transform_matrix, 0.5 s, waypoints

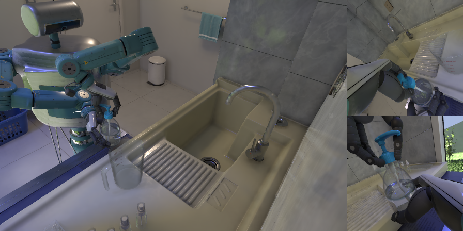R 415 255 61, 27 82 -50, 96 -28 5, 71, tips 16 7 124, 20 94 126, 4 92 125. L 415 250 179, 0 0 -100, 22 -97 0, 21, tips 17 -29 124, 21 -69 125, 4 -61 124. Camera 1112 383 687, -80 14 -59, 11 99 8
right matrix: 0.098 0.957 0.273 0.415 0.492 -0.285 0.823 0.255 0.865 0.053 -0.499 0.061; gripper: 0.071; thumb: 0.016 0.007 0.124; index: 0.020 0.094 0.126; middle: 0.004 0.092 0.125
left matrix: 0.974 0.224 -0.002 0.415 0.224 -0.974 -0.001 0.250 -0.002 0.000 -1.000 0.179; gripper: 0.021; thumb: 0.017 -0.029 0.124; index: 0.021 -0.069 0.125; middle: 0.004 -0.061 0.124

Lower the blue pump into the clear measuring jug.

right matrix: 0.092 0.957 0.276 0.415 0.493 -0.284 0.822 0.255 0.865 0.061 -0.498 0.061; gripper: 0.056; thumb: 0.019 0.051 0.114; index: 0.020 0.068 0.126; middle: 0.004 0.070 0.123
left matrix: 0.980 0.197 -0.003 0.416 0.197 -0.980 -0.002 0.248 -0.003 0.001 -1.000 0.182; gripper: 0.006; thumb: 0.020 -0.049 0.117; index: 0.020 -0.051 0.119; middle: 0.004 -0.059 0.124
